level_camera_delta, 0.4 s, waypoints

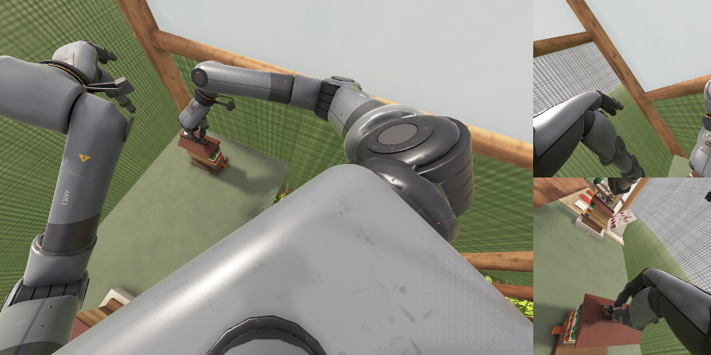R -248 532 412, -13 99 0, -77 -10 -63, 0, tips 16 38 123, 24 55 124, 6 45 64, -14 42 56. L -342 280 369, -13 87 48, 38 49 -79, 96, tips 17 13 122, 29 -106 123, 6 -107 125, -18 -107 121. Base. Camera 727, 0 91 42, 100 0 0

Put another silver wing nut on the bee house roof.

R500500500500500500510t501489500i501510500m500498506r500499505 L501500500m500500500 B500500500
